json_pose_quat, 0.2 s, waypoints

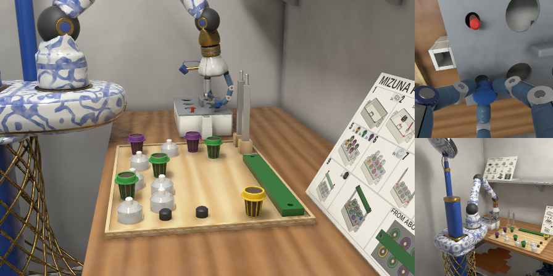R 511 56 110, 13 10 -99, 60 78 16, 24, tips 0 -19 146, 17 10 146, -19 11 146. Base. Camera 278 -1319 394, 14 95 -28, 99 -15 0
{"arm": {"position": [0.511, 0.056, 0.110], "rotation": [0.047, 0.324, 0.942, 0.071], "gripper": 0.024, "thumb": [0.000, -0.019, 0.146], "index": [0.017, 0.010, 0.146], "middle": [-0.019, 0.011, 0.146]}, "base": [0.000, 0.000, 0.000]}

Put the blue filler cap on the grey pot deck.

{"arm": {"position": [0.511, 0.056, 0.100], "rotation": [0.050, 0.323, 0.942, 0.073], "gripper": 0.010, "thumb": [0.000, -0.008, 0.141], "index": [0.005, 0.002, 0.139], "middle": [-0.006, 0.004, 0.139]}}
